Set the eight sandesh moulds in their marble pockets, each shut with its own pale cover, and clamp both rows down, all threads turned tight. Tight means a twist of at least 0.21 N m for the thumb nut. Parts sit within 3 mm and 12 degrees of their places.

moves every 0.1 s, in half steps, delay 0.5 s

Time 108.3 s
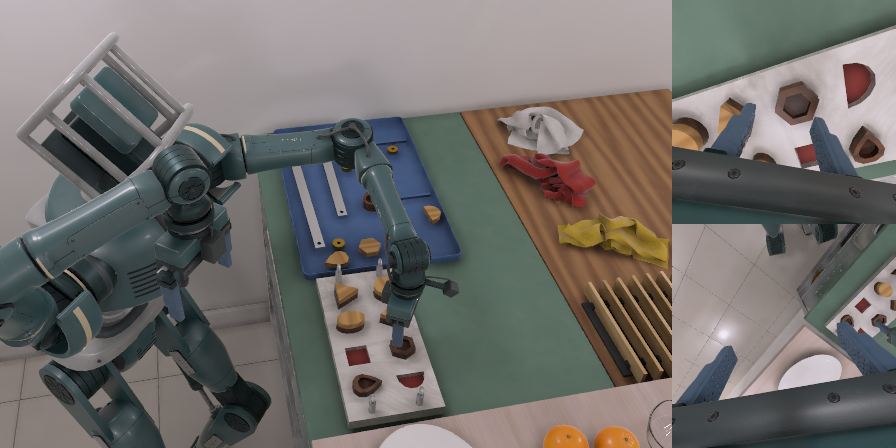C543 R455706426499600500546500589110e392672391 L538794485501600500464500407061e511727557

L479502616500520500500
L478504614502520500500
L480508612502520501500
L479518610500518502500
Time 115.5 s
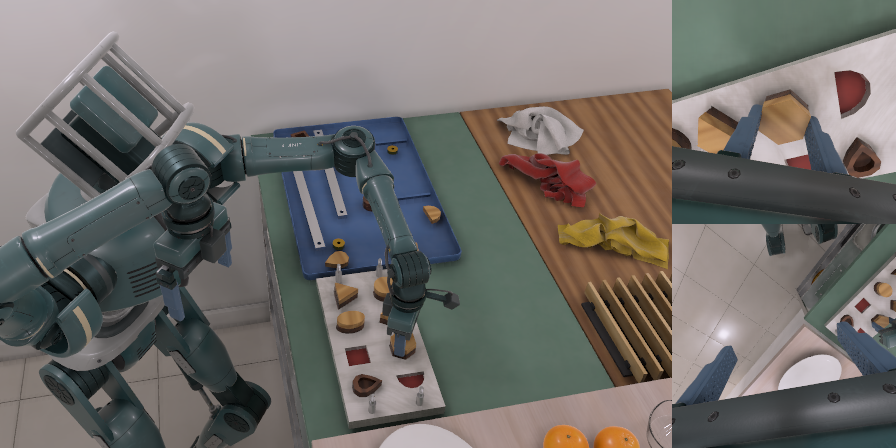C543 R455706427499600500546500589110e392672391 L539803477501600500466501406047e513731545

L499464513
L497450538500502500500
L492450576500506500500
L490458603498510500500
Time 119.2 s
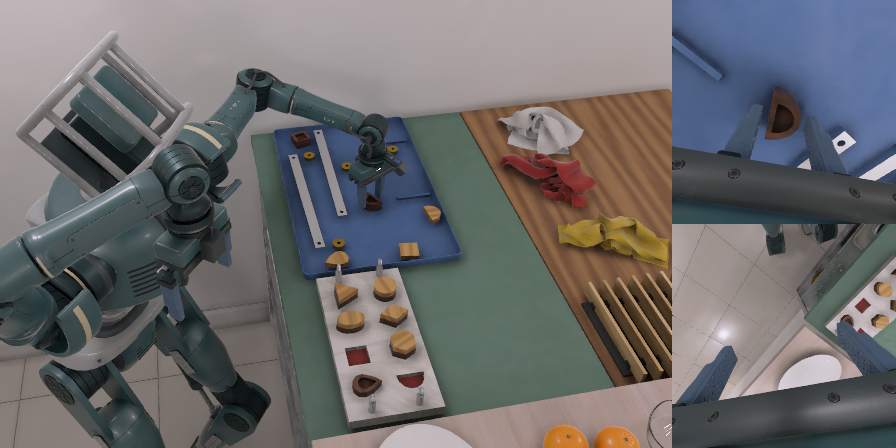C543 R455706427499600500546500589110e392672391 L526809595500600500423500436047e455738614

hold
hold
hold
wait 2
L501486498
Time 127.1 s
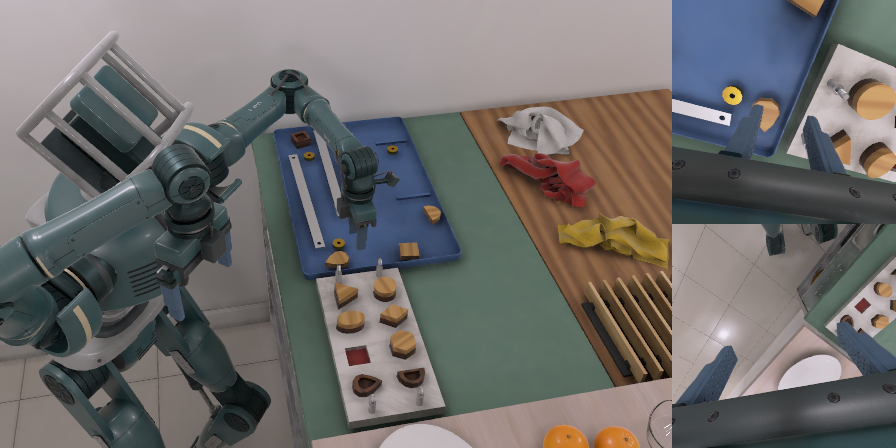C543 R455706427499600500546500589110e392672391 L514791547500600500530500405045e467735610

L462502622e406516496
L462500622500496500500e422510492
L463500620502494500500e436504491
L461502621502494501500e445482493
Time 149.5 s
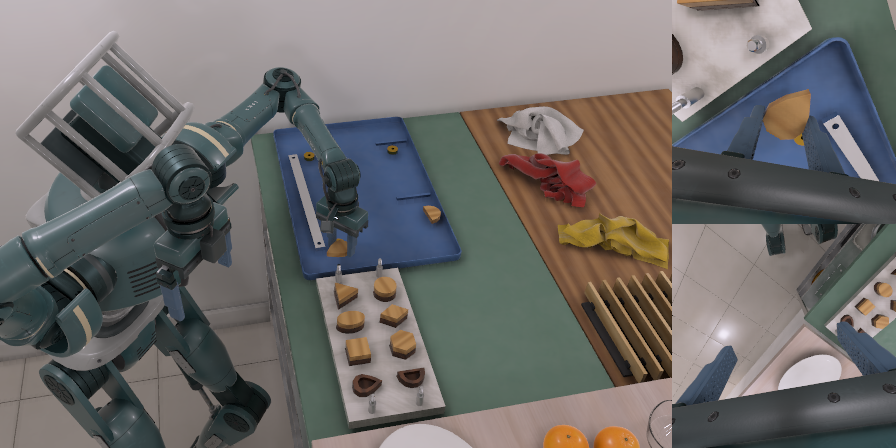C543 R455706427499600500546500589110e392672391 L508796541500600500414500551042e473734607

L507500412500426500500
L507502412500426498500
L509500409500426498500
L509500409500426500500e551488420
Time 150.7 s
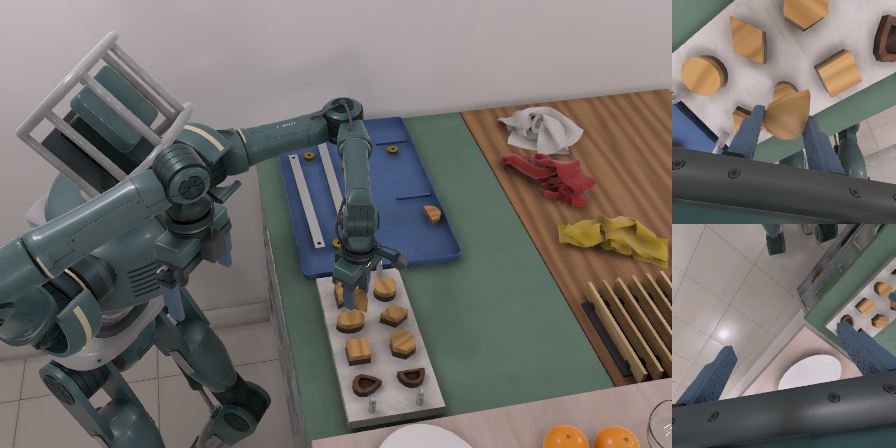C543 R455706427499600500546500589110e392672391 L516787485500600500462500407042e510728562

L505528420500430500500
L505538435498438500500
L502540458498454499500e496514460
L501536479500474498500e498510474
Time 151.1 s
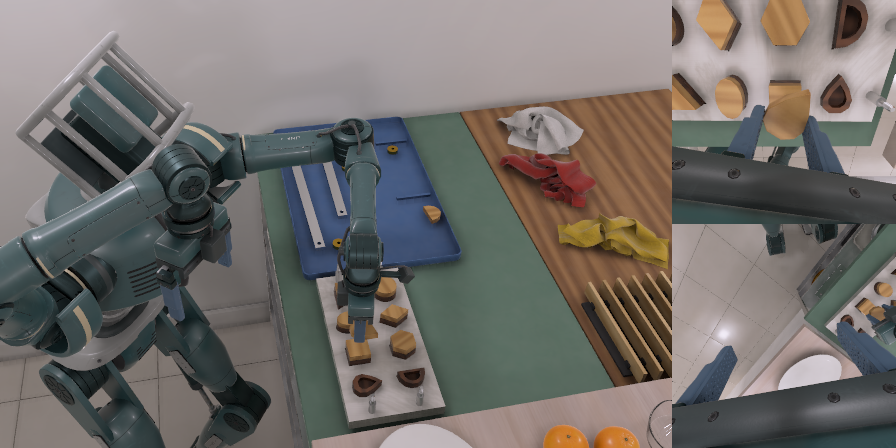C543 R455706427499600500546500589110e392672391 L517788468500600500510500400042e513728543

L500526492500488500500
hold
hold
hold
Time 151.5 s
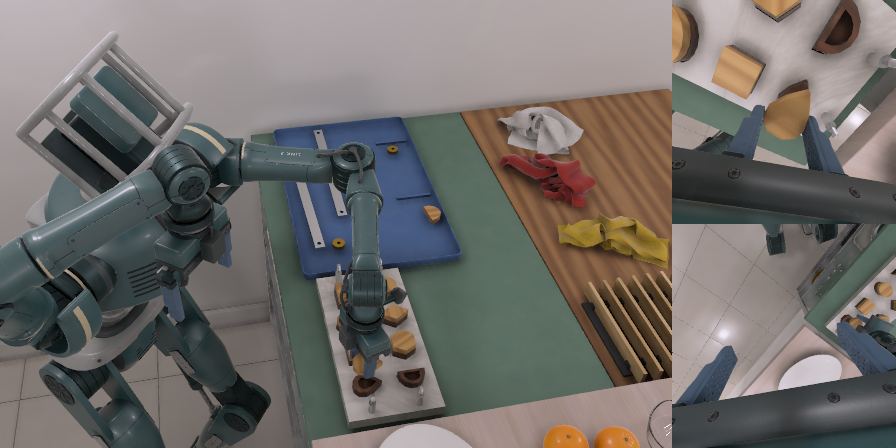C543 R455706427499600500546500589110e392672391 L518795454500600500552500415042e513731528

hold
L502504500
L504508501
L502510501
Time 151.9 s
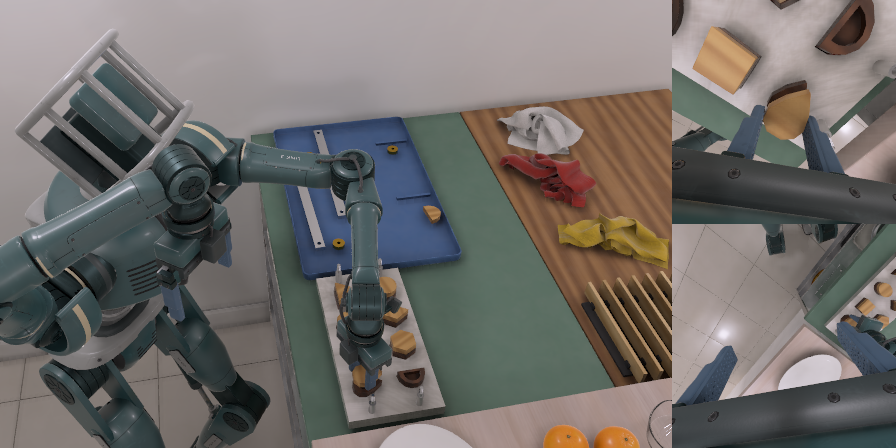C543 R455706427499600500546500589110e392671390 L518798453500600500557500418042e513732527

L500510500
L500510500
L500510500
L500512500
L500510500
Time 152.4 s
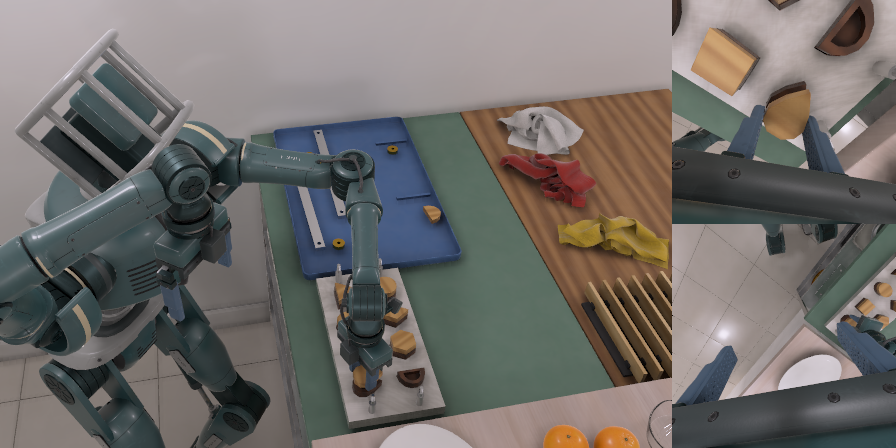C543 R455706427499600500546500589110e392671390 L518799453500600500556500417042e513733527

L500506500
hold
hold
hold
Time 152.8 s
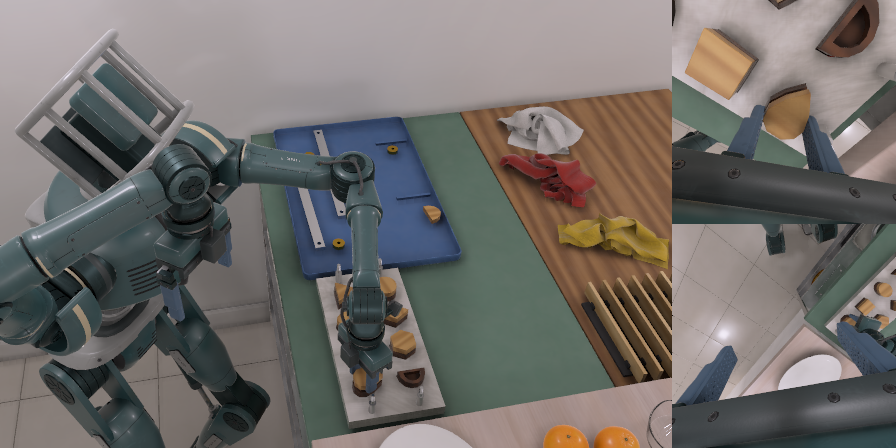C543 R455706427499600500546500589110e392671390 L518802453500600500556500417042e513734527

L500500500500500500519
hold
hold
hold
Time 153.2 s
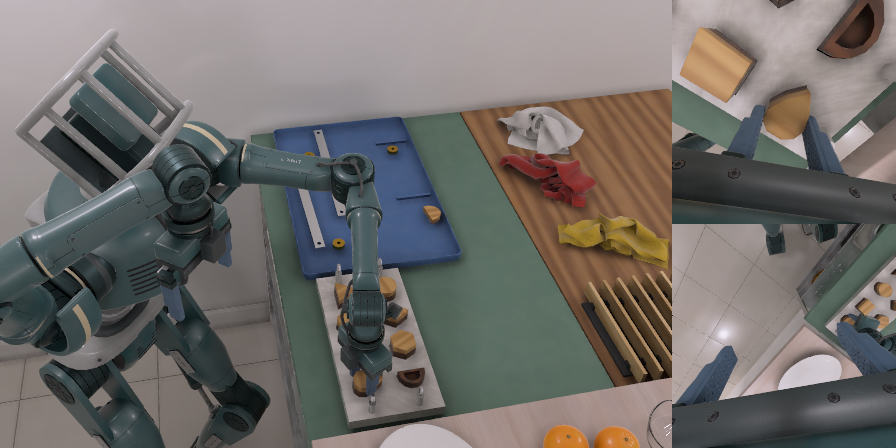C543 R455706427499600500546500589110e392671390 L518803453500600500556500417042e513735527

hold
hold
L502490508
L507472521
L518460547
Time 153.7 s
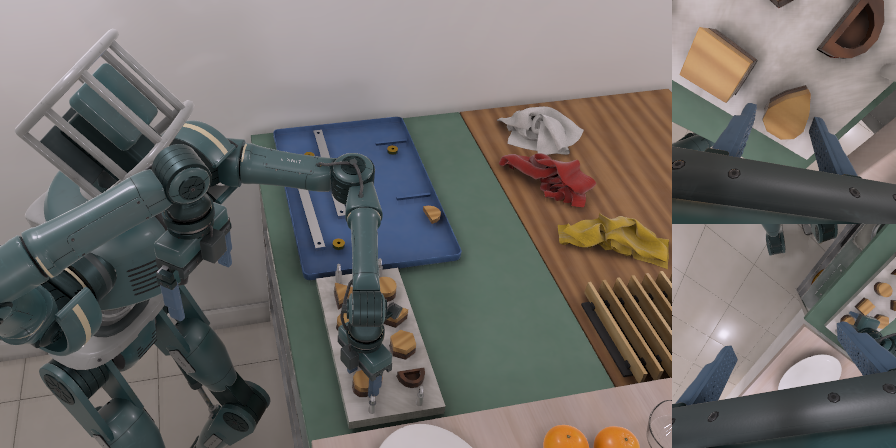C543 R455706427499600500546500589110e392671390 L518803453500600500556500417061e513735527

L528464582500502500500
L536474606500504500500
L540486616500506500500
L541494620500508500500
L542498622500508500500
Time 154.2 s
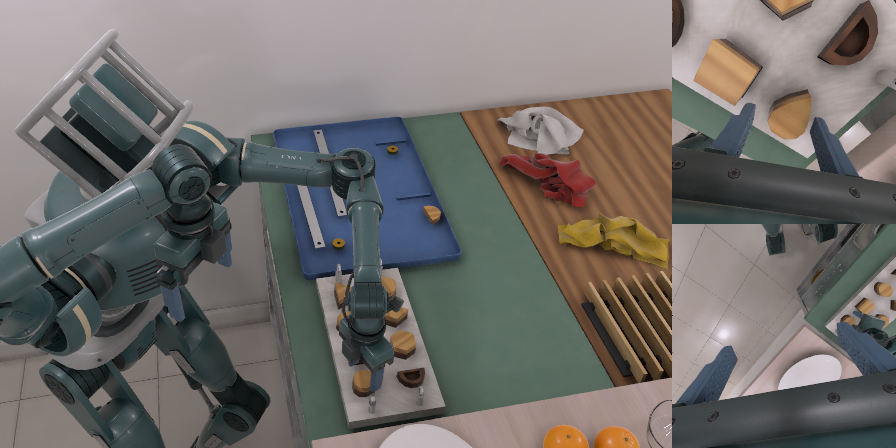C543 R455706426499600500546500589110e392671390 L521797461500600500556500417061e513732532

L541500620500508500500
L543502619502508500500
L541502620502508501500
L542500622500508502500
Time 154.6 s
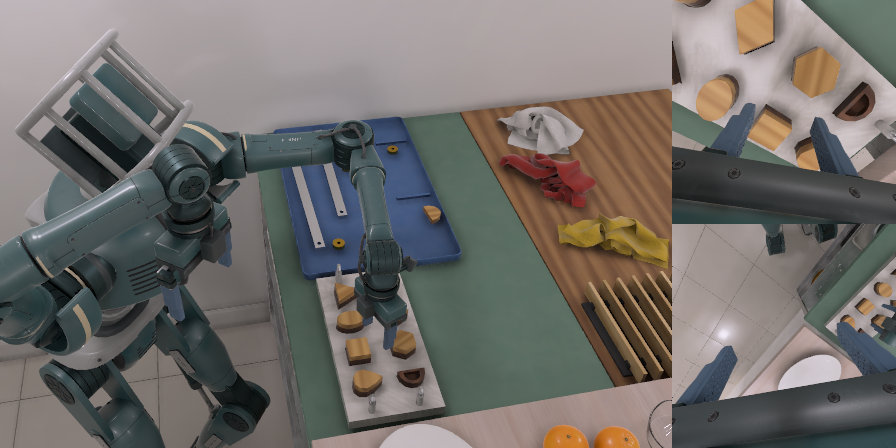C543 R455706427499600500546500589110e392671390 L528794483501600499553499415061e512730555

L541500618500508500500
L541500620502508500500
L541500620502508500500
L542500622500508500500
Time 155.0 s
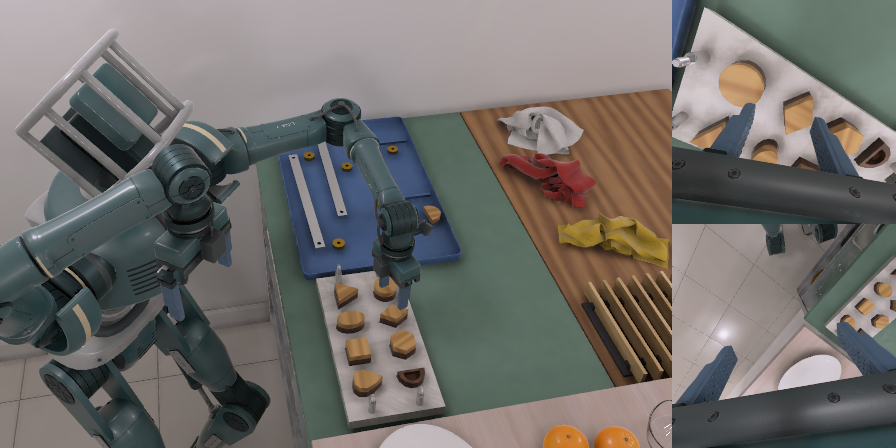C543 R455706427499600500546500589110e392671390 L538794512500600500547500412061e504731576

L541500620500508500500
L541500620500508500500
L543504619500508500500
L543508619500508498500
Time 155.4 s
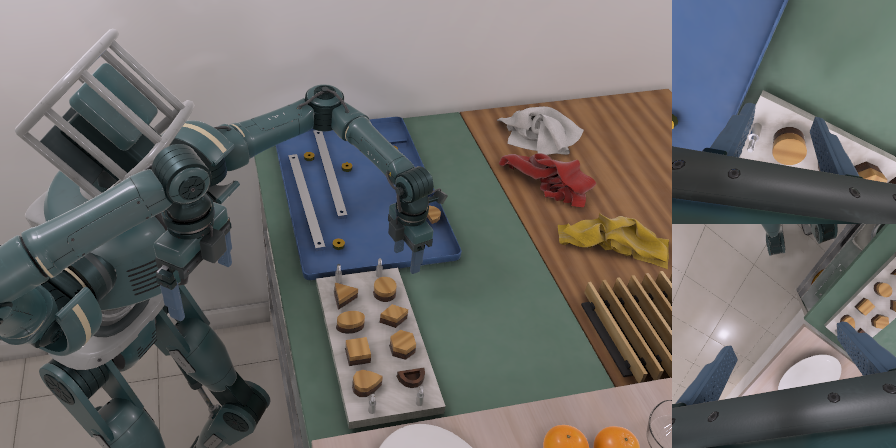C543 R455706427499600500546500589110e392671390 L546794535500600500542500409061e495732589

L539518608501508498500
L533532595502506500500
L525540570502504500500
Re500502500 L516542541e508502492
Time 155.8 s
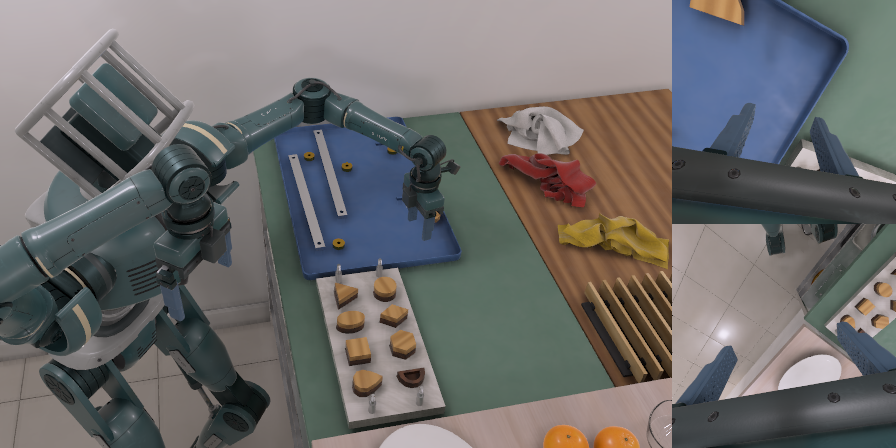C543 R455706427499600500546500589110e392671390 L555794561499600499537500407061e489733595

L508530515500502498500
L503512503
L500504500
L500500500502500500500
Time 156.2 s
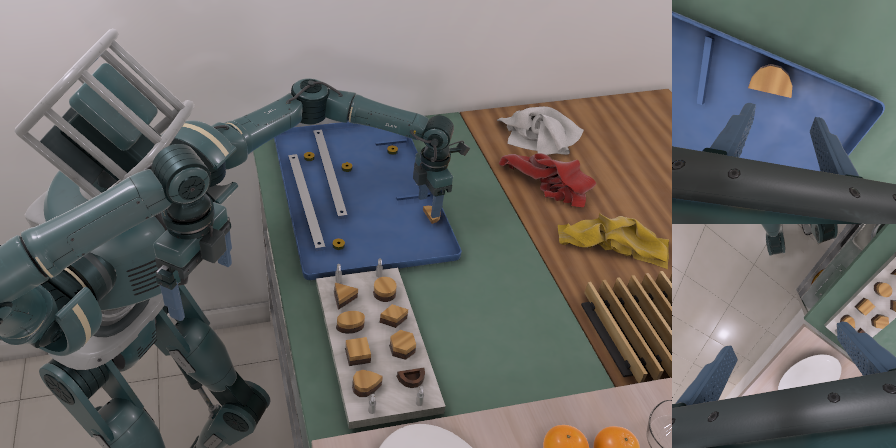C543 R455706427499600500546500589110e392671390 L562800582500600500533500405061e489734595

hold
hold
L500500500500500500508
hold
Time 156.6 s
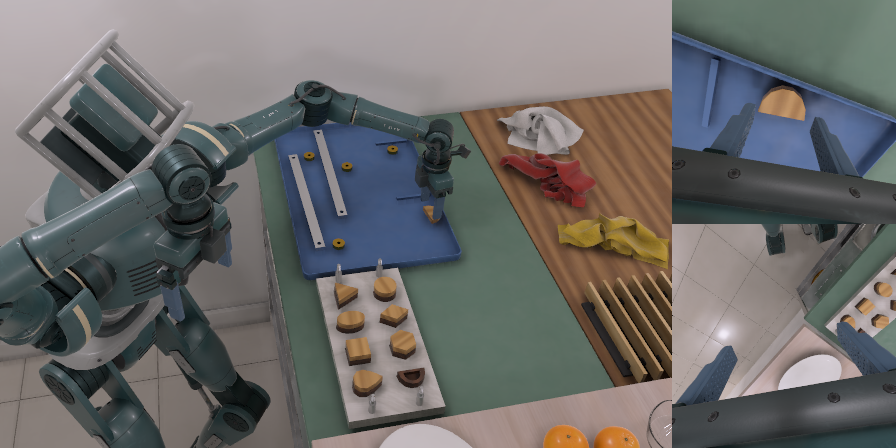C543 R455706427499600500546500589110e392671390 L563804584500600499532499405061e490735594

hold
hold
L500508500
L500522500
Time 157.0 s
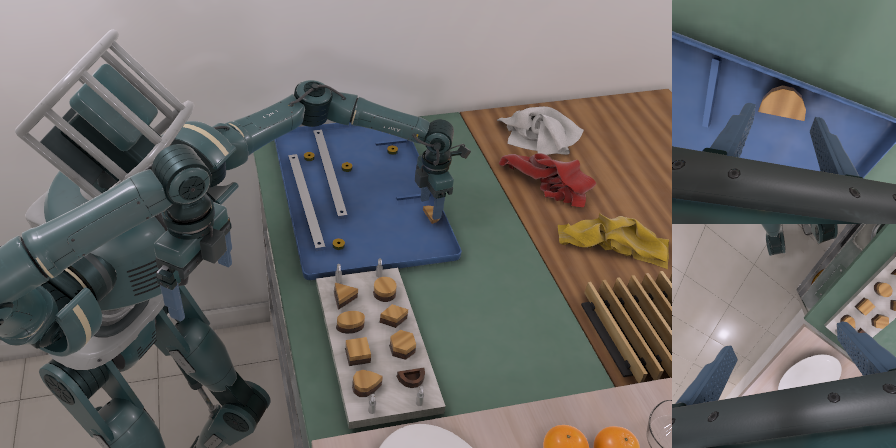C543 R455706427499600500546500589110e392671390 L563804584500600500532500405064e490734594

L500528502500500502500
L500526502
L500518500
hold
hold
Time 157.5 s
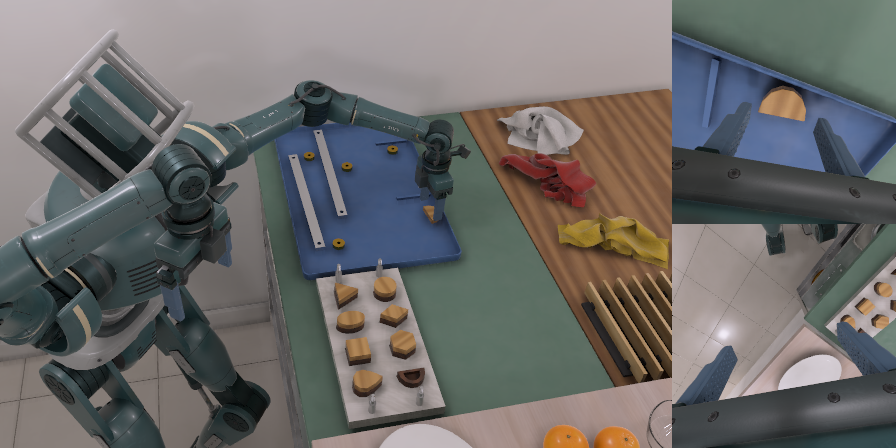C543 R455706427499600500546500589110e392671390 L563806584500600500532500405069e490735594

L500500500
hold
L500500500500500500476
hold
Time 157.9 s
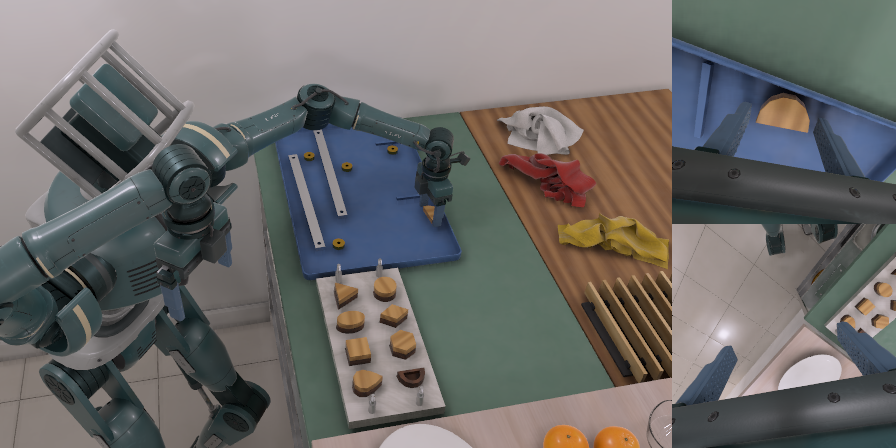C543 R455706427499600500546500589110e392671390 L563810584499600500531501405069e491736593

hold
hold
hold
hold
L500488498
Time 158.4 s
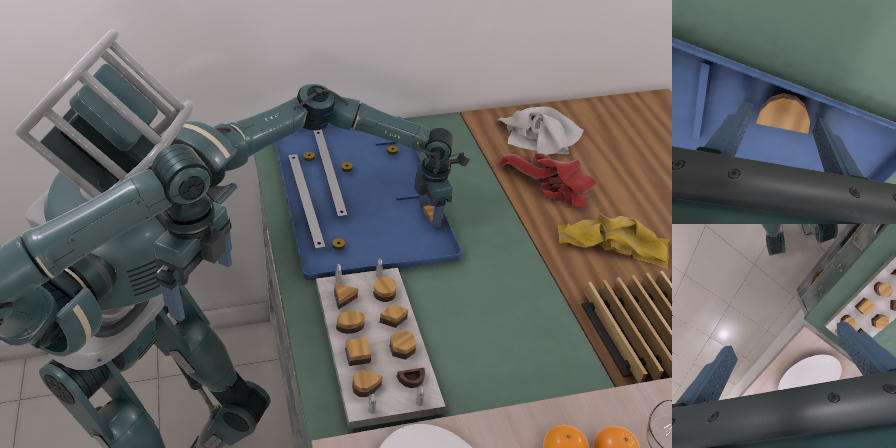C543 R455706427499600500546500589110e392671390 L563810584499600500531501405059e491736593

L499466494
L496444474500506500500
L491430447500516500500
L487436419500528500500
L482456399500538500500
